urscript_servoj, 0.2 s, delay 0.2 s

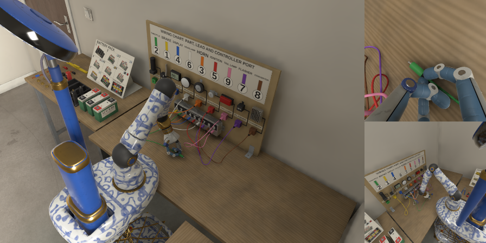R joints 5 44 29 124 -67 57 -11, 404 -7 8, -1 -54 -84, 0 84 -54, 15, tips 0 28 102, 9 1 134, -9 1 134. Torso joints 524. Base. Camera -415 -755 1236, 56 50 -66, 67 -74 1
servoj([0.0848, 0.7719, 0.5074, 2.1643, -1.1750, 0.9881, -0.1986])
rq_move(229)
set_thumb([0.000, 0.028, 0.102])
set_index([0.009, 0.001, 0.134])
set_middle([-0.009, 0.001, 0.134])
set_torso([0.524])
set_base([0.000, 0.000, 0.0000])

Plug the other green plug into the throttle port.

servoj([0.0349, 0.7958, 0.5551, 2.1196, -1.1265, 1.0455, -0.1763])
rq_move(255)
set_index([-0.004, -0.001, 0.126])
set_middle([0.004, 0.000, 0.126])
